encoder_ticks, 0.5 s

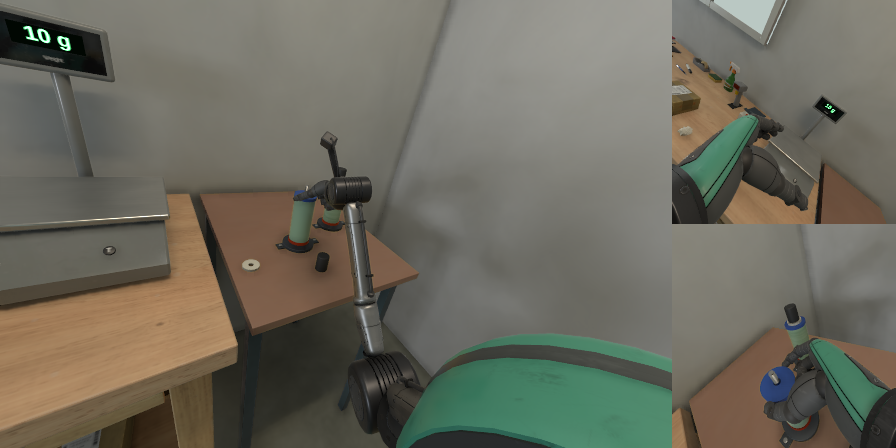R joints 42 23 23 110 0 -80 77, 621 -506 155, 81 11 -57, 14 -99 1, 40, tips 18 7 124, 16 80 125, 6 45 63, -10 43 56, -22 42 51. L joints 89 49 -29 138 52 -90 124, 486 89 374, 53 -77 -36, -83 -55 -5, 96, tips 15 12 123, 21 -106 124, 4 -106 125, -13 -107 122, -28 -104 102. Torso joints 136. Head -48 17. Camera 187 -70 399, 54 -71 -45, -72 -67 20
2525,2304,2305,3294,2047,1142,2919,40,18,7,124,16,80,125,6,45,63,-10,43,56,-22,42,51,3063,2610,1716,3619,2641,1027,3463,96,15,12,123,21,-106,124,4,-106,125,-13,-107,122,-28,-104,102,136,1499,2238

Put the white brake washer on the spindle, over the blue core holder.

2522,2310,2318,3315,2059,1122,2910,51,16,2,124,15,91,125,6,44,73,-10,41,65,-21,39,58,3062,2611,1716,3619,2641,1028,3463,96,15,12,123,21,-106,124,4,-106,125,-13,-107,122,-28,-104,102,136,1499,2238
